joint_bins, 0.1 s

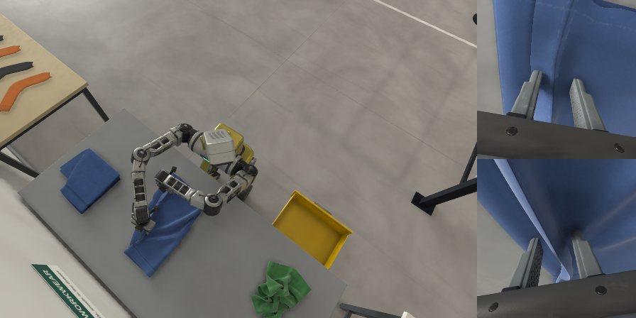R joints 111 12 -108 63 101 -78 42, 593 -66 831, 28 -2 -96, -13 99 -5, 36. L joints 114 -3 -96 88 114 -84 84, 348 -102 823, 0 0 -100, 8 100 0, 36. Torso joints 180. Base. Camera 540 399 2217, -38 -19 -91, -56 83 6

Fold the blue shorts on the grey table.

128 128 128 127 128 128 127 83 128 128 128 128 128 128 128 82 128 128 128 128
